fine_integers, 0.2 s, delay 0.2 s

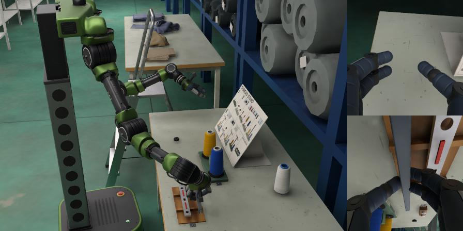R 383 -691 800, 8 44 -90, -99 16 -1, 6, tips 0 -12 144, 12 11 146, -12 11 147. L 695 113 889, 80 -18 -57, -22 -98 0, 36, tips 0 27 146, 12 -26 146, -12 -26 147. Base. Camera -45 -1921 1802, 24 87 -44, 96 -27 -2
38330,-69111,80039,-17874,20983,4146,566,0,-1151,14399,1152,1123,14636,-1151,1126,14666,69528,11282,88902,26782,-2943,13992,3552,0,2685,14553,1152,-2554,14633,-1151,-2600,14669,0,0,0

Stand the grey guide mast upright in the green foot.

40052,-64566,87492,-19691,23164,1360,0,0,1109,13160,1151,-885,13726,-1152,-972,13665,69523,11321,88895,26775,-2946,14005,3584,0,2692,14549,1151,-2565,14627,-1152,-2610,14664,6,4,2
